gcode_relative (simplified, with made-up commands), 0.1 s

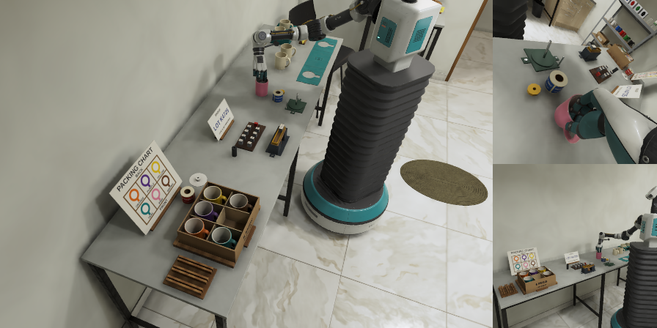R 403 -479 78, -1 -3 -100, 37 93 -4, 0, tips 17 36 126, 23 51 121, 5 50 118, -10 40 66, -21 39 60. Base. Camera 1332 997 1227, -34 -60 -73, -88 48 1

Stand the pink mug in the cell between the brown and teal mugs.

M100 (thumb) -0.9 0.8 -1.3
